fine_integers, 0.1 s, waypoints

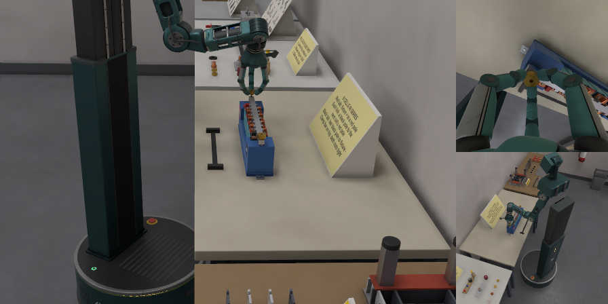R 372 191 149, -1 -1 -100, 52 -85 0, 21, tips 0 -19 153, 16 9 152, -16 9 153. Base. Camera 1209 -1569 856, -42 80 -44, 88 48 3
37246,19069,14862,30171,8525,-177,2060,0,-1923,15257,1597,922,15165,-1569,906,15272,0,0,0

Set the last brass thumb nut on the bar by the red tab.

37311,19096,14204,30227,8557,8,626,0,-921,14849,897,322,14765,-571,-93,14673,-10,0,4
